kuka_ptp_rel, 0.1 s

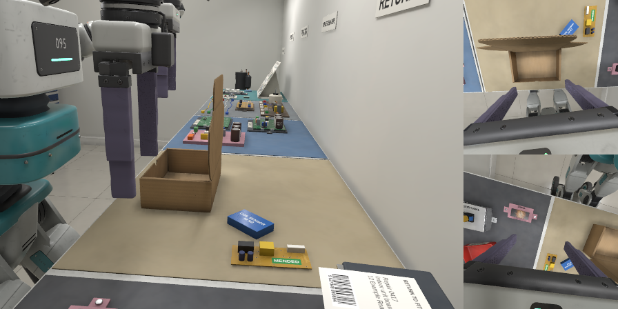R joints 122 72 -101 114 -72 102 -137, 375 -340 191, 0 3 -100, 1 100 3, 128. L joints 115 15 -83 98 -64 99 -94, 362 11 248, 0 0 -100, 0 -100 0, 128. Torso joints 293. Base. Camera 470 -753 332, 5 96 -29, 100 -4 4

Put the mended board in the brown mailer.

R: PTP_REL {A1 0.68, A2 -0.24, A3 -0.64, A4 -0.12, A5 -0.02, A6 0.11, A7 -0.20}
